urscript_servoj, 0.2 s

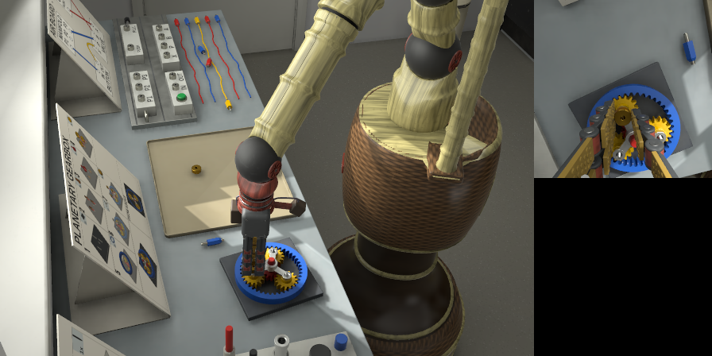R joints -56 21 34 79 -1 45 48, 375 514 76, 1 0 -100, 15 -99 0, 22. Torso joints 141. Base. Camera 265 1357 1085, 8 -73 -67, -99 -14 4
servoj([-0.9834, 0.3594, 0.5962, 1.3872, -0.0113, 0.7864, 0.8381])
rq_move(213)
set_torso([0.141])
set_base([0.000, 0.000, 0.0000])

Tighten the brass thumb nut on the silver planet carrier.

servoj([-0.9815, 0.3595, 0.5950, 1.3893, -0.0007, 0.7915, 1.3434])
rq_move(255)
set_base([0.000, 0.000, 0.0003])
